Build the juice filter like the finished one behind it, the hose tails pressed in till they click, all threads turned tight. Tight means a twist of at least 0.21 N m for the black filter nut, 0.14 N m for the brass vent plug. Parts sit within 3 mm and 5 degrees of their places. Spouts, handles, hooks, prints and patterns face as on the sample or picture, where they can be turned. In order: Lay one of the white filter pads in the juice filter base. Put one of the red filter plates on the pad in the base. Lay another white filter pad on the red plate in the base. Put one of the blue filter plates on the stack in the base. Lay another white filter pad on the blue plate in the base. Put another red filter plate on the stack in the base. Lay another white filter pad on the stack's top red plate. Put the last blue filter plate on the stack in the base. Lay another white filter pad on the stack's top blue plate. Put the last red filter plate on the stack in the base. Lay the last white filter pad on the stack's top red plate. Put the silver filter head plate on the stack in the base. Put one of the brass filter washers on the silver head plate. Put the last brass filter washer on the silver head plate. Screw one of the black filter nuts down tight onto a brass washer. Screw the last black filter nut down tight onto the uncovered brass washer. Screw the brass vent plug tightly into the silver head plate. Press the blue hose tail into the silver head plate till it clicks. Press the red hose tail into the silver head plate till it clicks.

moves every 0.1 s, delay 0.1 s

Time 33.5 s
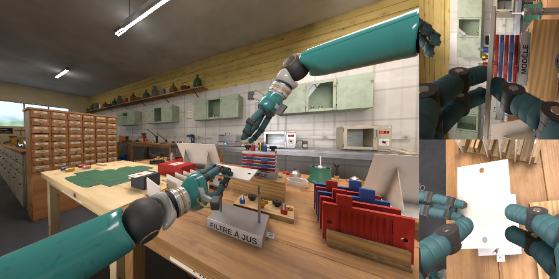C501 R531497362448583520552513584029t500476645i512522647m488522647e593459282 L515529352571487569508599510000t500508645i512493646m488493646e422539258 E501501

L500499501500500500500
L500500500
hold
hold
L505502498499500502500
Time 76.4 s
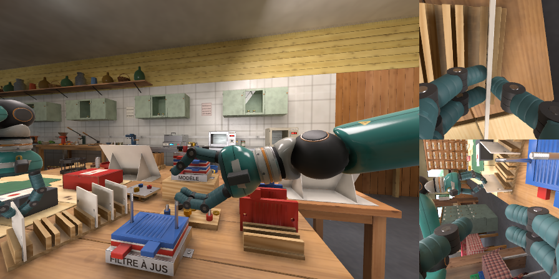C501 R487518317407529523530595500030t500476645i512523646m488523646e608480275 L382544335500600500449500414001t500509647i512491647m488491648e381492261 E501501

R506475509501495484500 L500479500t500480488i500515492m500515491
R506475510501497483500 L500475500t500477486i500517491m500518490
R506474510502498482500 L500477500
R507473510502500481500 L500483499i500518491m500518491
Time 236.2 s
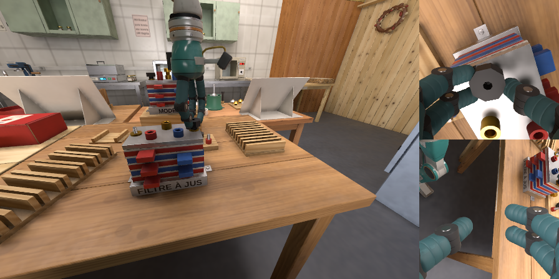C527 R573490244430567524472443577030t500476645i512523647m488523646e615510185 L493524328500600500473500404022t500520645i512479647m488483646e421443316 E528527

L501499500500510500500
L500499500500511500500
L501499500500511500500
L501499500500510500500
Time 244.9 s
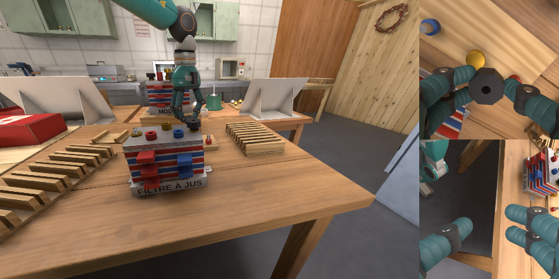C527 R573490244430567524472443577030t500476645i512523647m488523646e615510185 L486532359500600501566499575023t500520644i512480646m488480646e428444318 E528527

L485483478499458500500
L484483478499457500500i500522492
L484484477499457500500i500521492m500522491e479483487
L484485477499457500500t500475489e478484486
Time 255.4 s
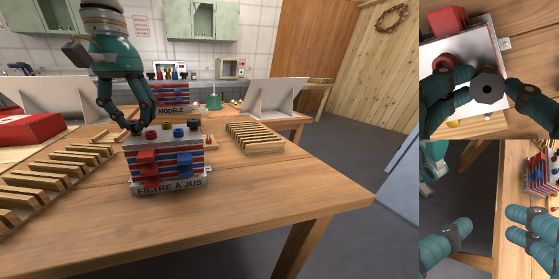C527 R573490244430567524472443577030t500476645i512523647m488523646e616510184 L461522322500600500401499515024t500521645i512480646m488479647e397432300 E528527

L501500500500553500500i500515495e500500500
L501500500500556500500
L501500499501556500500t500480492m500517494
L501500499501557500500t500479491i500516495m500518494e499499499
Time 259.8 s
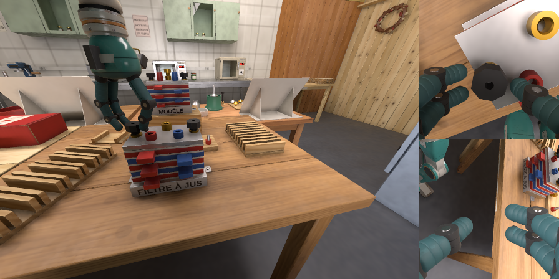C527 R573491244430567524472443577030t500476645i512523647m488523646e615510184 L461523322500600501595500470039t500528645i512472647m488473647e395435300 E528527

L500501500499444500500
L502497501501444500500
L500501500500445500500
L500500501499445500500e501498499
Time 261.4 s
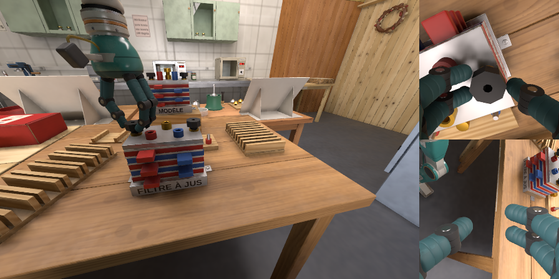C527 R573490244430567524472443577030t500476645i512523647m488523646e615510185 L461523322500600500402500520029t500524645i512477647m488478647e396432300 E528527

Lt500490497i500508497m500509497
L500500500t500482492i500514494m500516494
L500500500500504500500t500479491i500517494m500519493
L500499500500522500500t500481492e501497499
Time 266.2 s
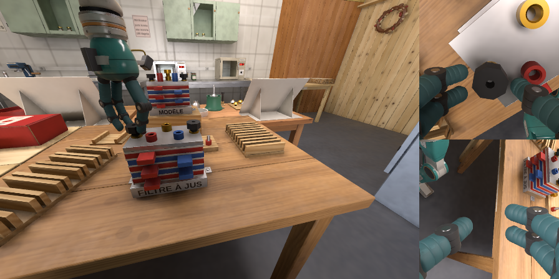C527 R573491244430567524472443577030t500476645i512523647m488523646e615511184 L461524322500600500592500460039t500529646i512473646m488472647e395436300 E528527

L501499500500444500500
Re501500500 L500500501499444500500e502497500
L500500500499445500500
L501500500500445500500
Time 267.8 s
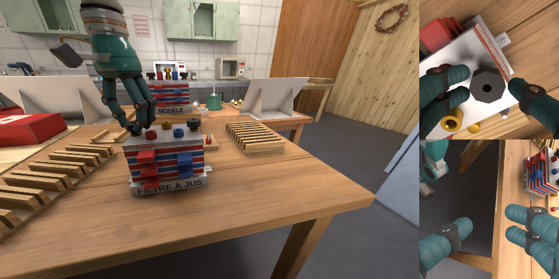C527 R573490244430567524472443577030t500476645i512523647m488523646e616510184 L461523322500600500406500533033t500525646i512475646m488475647e397432300 E528527

Li500505500m500505500
L500500500500499500500t500493497i500505498m500505498
Lt500481492i500514495m500514495
Lt500472486i500521491m500521491
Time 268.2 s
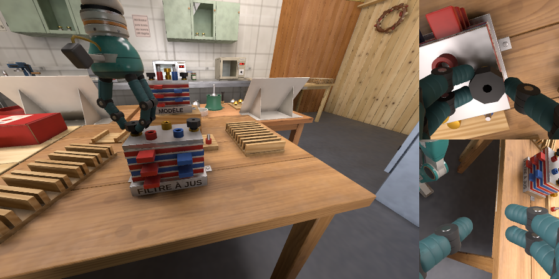C527 R573490244430567524472443577030t500476645i512523647m488523646e616510184 L461523322500600500401500514026t500522646i512478647m488479647e397432300 E528527

L500500500500504500500t500478490i500517494m500516494
L501499500500522500500t500483493i500514496m500513496
L501499500501542500500e499499499
L501500500501553500500
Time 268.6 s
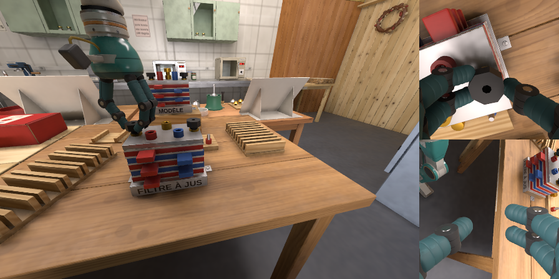C527 R573490244430567524472443577030t500476645i512523647m488523646e616510184 L461523322500600500404500527023t500520645i512479646m488480646e397433300 E528527

L501500500500556500500
L501499499500557500500t500482493
L501499499500557500500t500479492i500516495m500515495e499499499
L501500498501557500500t500477490i500517494m500516494
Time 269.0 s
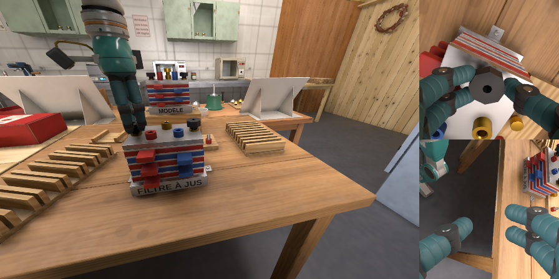C527 R573490244430567524472443577030t500476645i512523647m488523646e616510184 L461523323500600500452500588023t500520645i512480646m488480646e396433300 E528527

L501500498501557500500m500517494
L500500498500557500500m500515494
L500500498500557501500t500478491m500515495e501499500
L500500497501557501500t500479491i500515495m500514495
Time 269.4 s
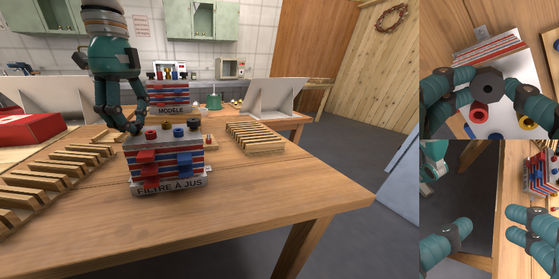C527 R573490244430567524472443577030t500476645i512523647m488523646e616510184 L462523323500600500533500594023t500520645i512480646m488481646e396434300 E528527

L499500497501556500500
L499500497500556500500
L498500497500557501500m500513495e500501499
L498500498500557501500
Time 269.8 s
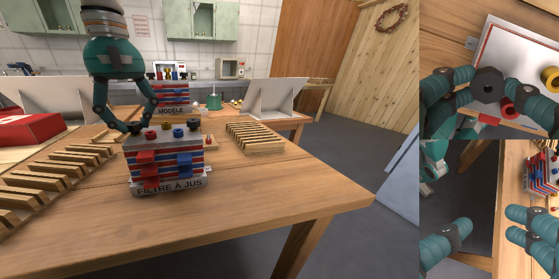C527 R573490244430567524472443577030t500476645i512523647m488523646e615510184 L462523322500600501592499540023t500521645i512480646m488481646e395435300 E528527

L498500498500557500500
L497500498500557500500e498501498
L497500498500557501500
L497500499500557501500
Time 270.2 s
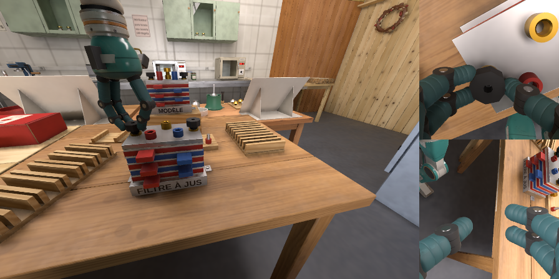C527 R573490244430567524472443577030t500476645i512523647m488523646e616510184 L462523322500600501591500459023t500521645i512480646m488481646e395435300 E528527

L497500499500556501500e498501499
L497500499500556500500
L497500500500557500500
L497500500500557501500e499501498
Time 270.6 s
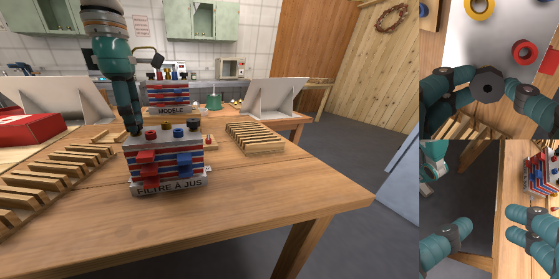C527 R573490244430567524472443577030t500476645i512523647m488523646e615510184 L462523322500600501531500405023t500520645i512480646m488481646e395435300 E528527

L497500501501556501500
L497500501501556501500
L498499501500556500500e499500499
L498499501500551501500
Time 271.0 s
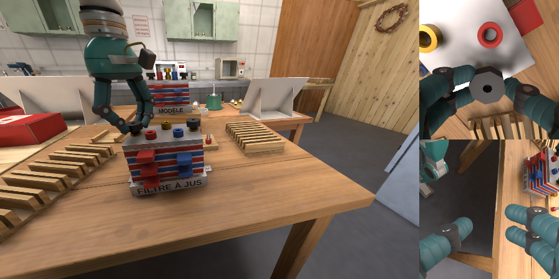C527 R573490244430567524472443577030t500476645i512523647m488523646e615510185 L461523322500600501450501413023t500520645i512480646m488481646e394436300 E528527

L498500502500543501500t500484494i500512496m500511497
L499500501500525500500t500495498i500504499m500504499
L499499501500508500500t500501500i500499500m500499500
L499499501500494500500t500502500i500498500m500498500
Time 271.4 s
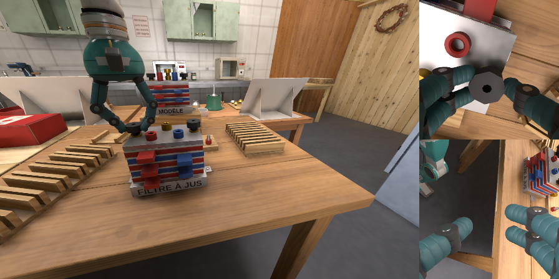C526 R573491244430567524472443577030t500476645i512523647m488523646e615510184 L461524322500600500411500455023t500520645i512479646m488480646e394437300 E528527

L499498501500483500500t500503500i500497500m500497500
L499498500500466500500t500504500i500497500m500496500e500497500
L499499499500452500500t500505500i500496500m500496500
L500499499500446500500t500504500m500496500
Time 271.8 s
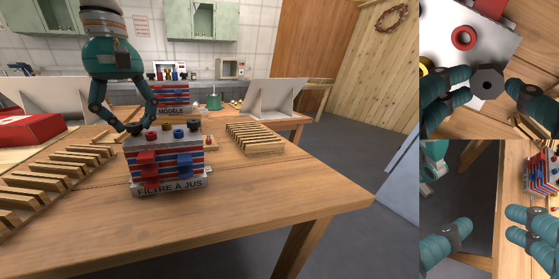C527 R573490244430567524472443577030t500476645i512523647m488523646e615510184 L461523322500600500418500442029t500523645i512476647m488477646e394437300 E528527

L500500499499444500500t500503500e501498501
L500500499499444500500
L501500500500444500500
L500500499500444500500
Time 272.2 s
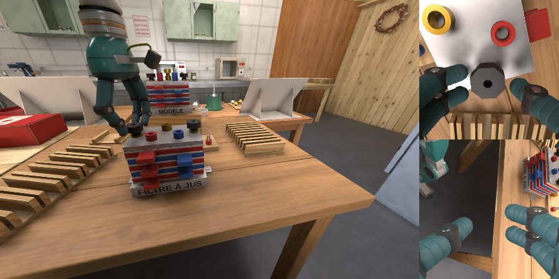C527 R573491244430567524472443577030t500476645i512523647m488523646e615510184 L461523322500600500494500400038t500528645i512473647m488473647e394436300 E528527

L500500499500444500500e501497500
Re502502503 L500500500499444500500
L501500500499444500500e502498499
L501501500499444500500
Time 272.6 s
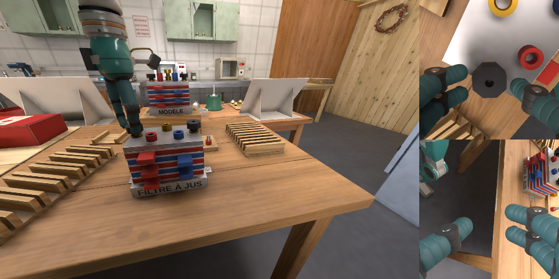C526 R573490244430567524472443577030t500476645i512523647m488523646e615510184 L461523322500600500569500428039t500529645i512472647m488473647e395436300 E528527

L502496501501444500500
L500501500500444500500e502497499
L500501500500444500500
L501500500500444500500
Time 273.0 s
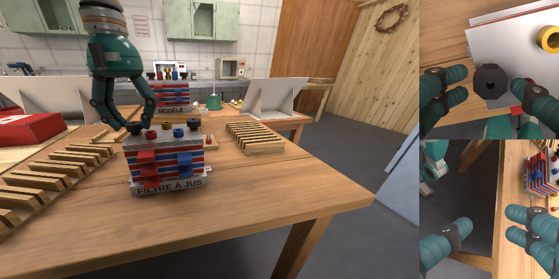C527 R573490244430567524472443577030t500476645i512523647m488523646e615510185 L461522322500600500600500492039t500529645i512472647m488473647e395434300 E528527

L501500500499444500500
L500500500499444500500e501497499
L500500501500444500500
L501500501500444500500
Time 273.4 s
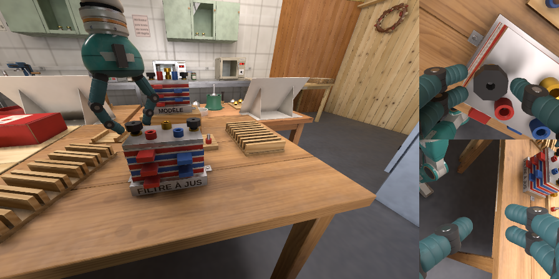C527 R573490244430567524472443577030t500476645i512523647m488523646e615510185 L461522322500600500566500575039t500529645i512472647m488473647e396434300 E528527

L500500500499444500500e501497499
L500500501500444500500
L500500501500444500500
L499501500499444500500
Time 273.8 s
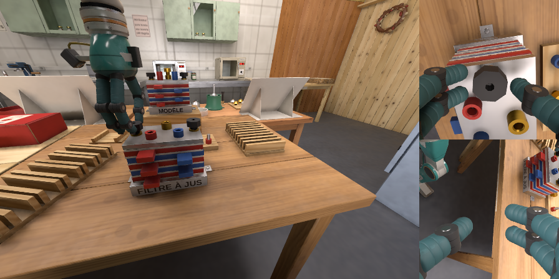C527 R573490244430567524472443577030t500476645i512523647m488523646e615510185 L462522322500600500490499600039t500529645i512472647m488473647e396433300 E528527

L499500500499444500500e499497498
L499500501500444500500
L500500500500445500500t500496500i500505500m500504500
L500501500500453500500t500490500m500505500
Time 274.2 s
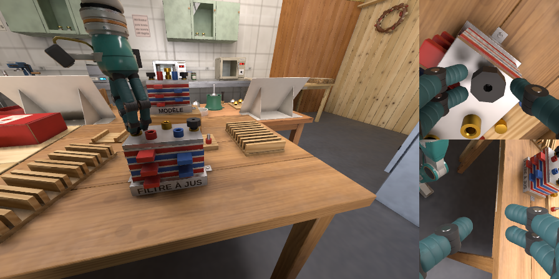C527 R573490244430567524472443577030t500476645i512523647m488523646e615510185 L461522322500600500421500561039t500529645i512472647m488473647e396432300 E528527

L500501500500464500500t500495500i500505500m500505500e503497500
L500501500500479500500t500495500i500505500m500505500
Lt500501500i500505500m500505500
Lt500499500i500501500m500501500
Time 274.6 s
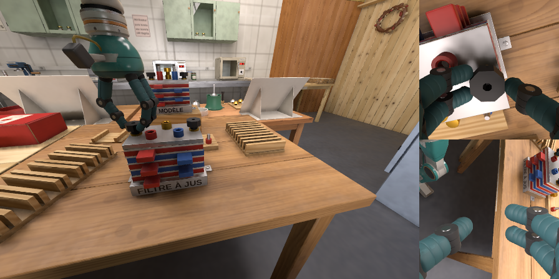C527 R573490244430567524472443577030t500476645i512523647m488523646e616510185 L461523323500600501401500511028t500523646i512478647m488478647e397431300 E528527

Lt500485495i500510497m500509497
Lt500471487i500520492m500518493
Lt500466482i500525489m500524490
L500500499500507500500t500470485i500524490m500521491
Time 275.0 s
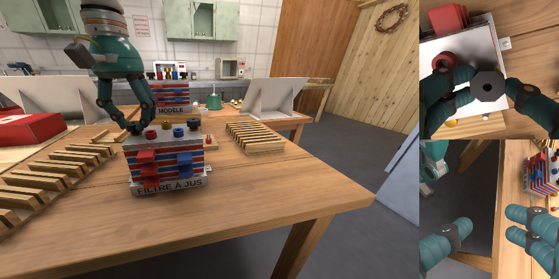C527 R573490244430567524472443577030t500476645i512523647m488523646e616510185 L461523323500600501401500511023t500521645i512479647m488481646e397432300 E528527

L500500499500519500500
L501500499500533500500t500472487i500523491m500520492
L501500499500544500500t500473487
L501499499500551500500i500522491e500500500
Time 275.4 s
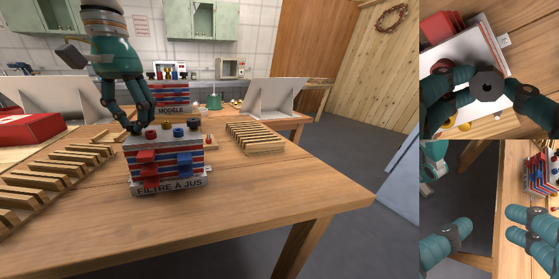C527 R573490244430567524472443577030t500476645i512523647m488523646e615510185 L461523323500600501407500536022t500520645i512480646m488481646e397432300 E528527

L501500498500553500500m500519493
L500500498501554500500t500474488
L500500498501554500500
L500500498500554501500e500499500
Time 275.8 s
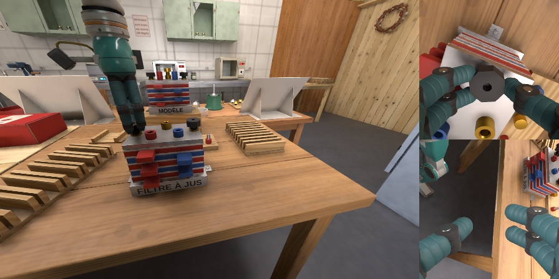C527 R573490244430567524472443577030t500476645i512523647m488523646e615510185 L462523323500600500456500590022t500520645i512480646m488481646e396433300 E528527

L500500498500554501500
L499500497500554501500
L499500497501553500500e498500498
L498500498501553500500
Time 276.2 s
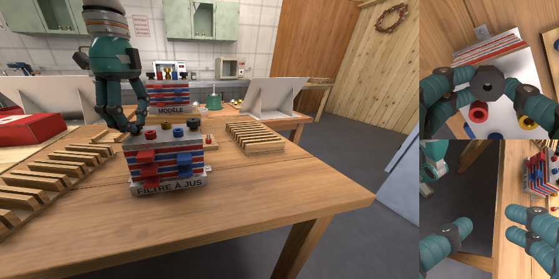C527 R573490244430567524472443577030t500476645i512523647m488523646e615510185 L462523322500600500532500595022t500521645i512480646m488482646e396434301 E528527

L498500498500554500500i500520492m500517493
L498500498500554501500
L498500498500553501500e499499499
L497500498500554500500
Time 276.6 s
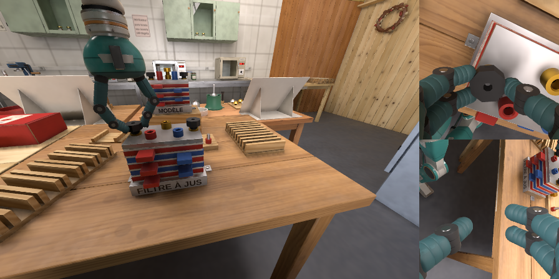C527 R573490244430567524472443577030t500476645i512523647m488523646e615510185 L462523322500600500589500545022t500521645i512480646m488482646e396434301 E528527

L497500499500553500500
L497500499501551500500
L497500499501547500500
L497500500500541501500e500499499
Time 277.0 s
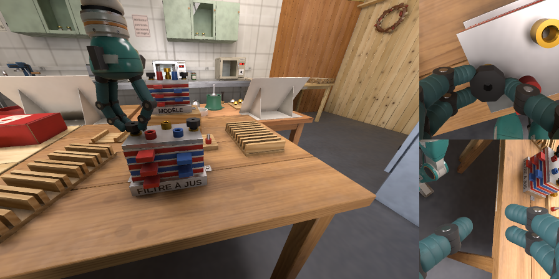C527 R573490244430567524472443577030t500476645i512523647m488523646e615510185 L462523322500600500596500472022t500521645i512480646m488482646e395435300 E528527

L498500500500535501500
L498500500500531500500
L498500500500530500500
L498499500500530500500
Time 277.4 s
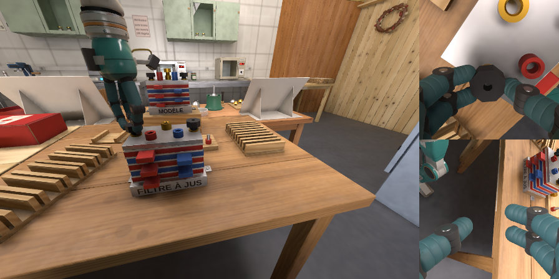C527 R573490244430567524472443577030t500476645i512523647m488523646e615510185 L461523322500600500569500427022t500520645i512480646m488482646e395435300 E528527

L498499500500529500500
L498500500501529500500e500499499
L498500501501530500500
L499499501500526500500
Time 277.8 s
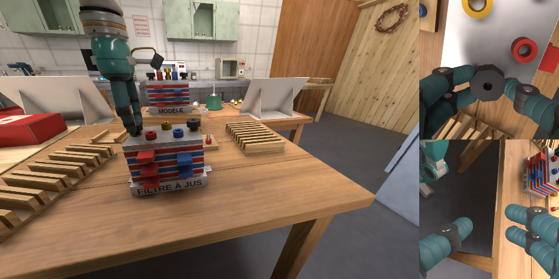C527 R573490244430567524472443577030t500476645i512523647m488523646e615510185 L461524322500600500533500406022t500520645i512479646m488482645e395436300 E528527

L499499501500518501500i500522492m500515495
L499499501500513501500
L499500500500511500500
L500500500500510500500
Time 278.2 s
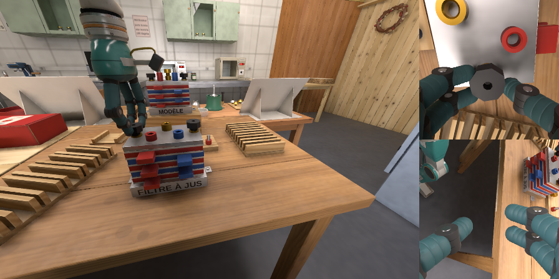C527 R573491244430567524472443577030t500476645i512523647m488523646e615511184 L461524322500600500506500400022t500520645i512479646m488483646e395436300 E528527

L500499500500510500500t500476489i500522492m500514495
L500500501500511500500
L500500500500511500500i500521492m500513495
L500500500500510500500t500477490
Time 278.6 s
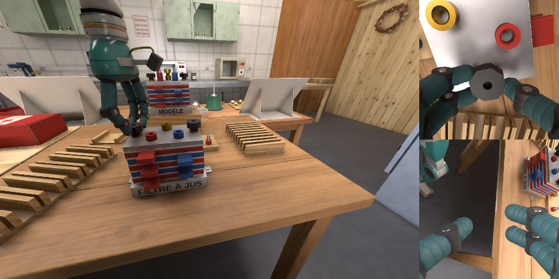C527 R573491244430567524472443577030t500476645i512523647m488523646e615511184 L461524322500600500492500400022t500520645i512479647m488483646e395437300 E528527

L500500500500510500500
L500500500500511500500
L500500500500511500500
L500500500500510500500
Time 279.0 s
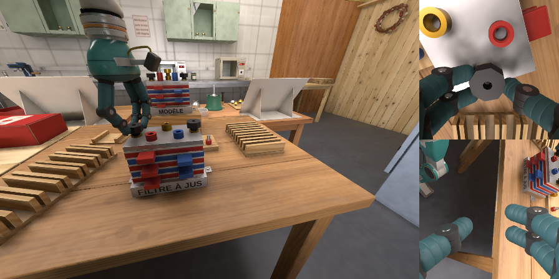C527 R573491244430567524472443577030t500476645i512523647m488523646e615511185 L461524322500600500478500402022t500520645i512479647m488483646e395437300 E528527

L500500500500510500500
L500500500500511500500e501496500
L500500500500511500500
L500500500500510500500
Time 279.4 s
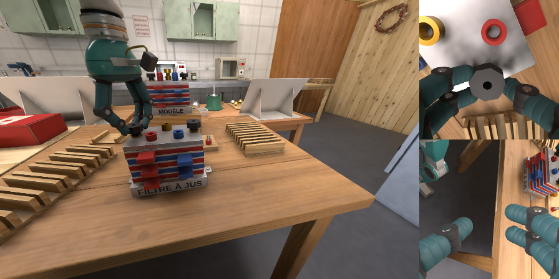C527 R573491244430567524472443577030t500476645i512523647m488523646e615511184 L461524322500600500465500406022t500520645i512478647m488483646e395437300 E528527

L500500500500510500500
L500500500500510500500
L500500500500511500500
L500500500500500500500
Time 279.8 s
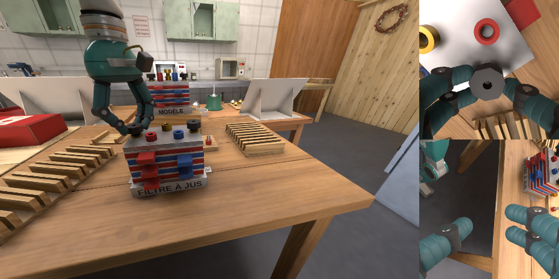C527 R573491244430567524472443577030t500476645i512523647m488523646e615511184 L461524322500600500452500412022t500520645i512478647m488483646e395436300 E528527

hold
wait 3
Lt500480491i500520493m500511496
L500500500500501500500t500491497i500509498m500505499
L500500500500502500500t500501500i500499500m500499500
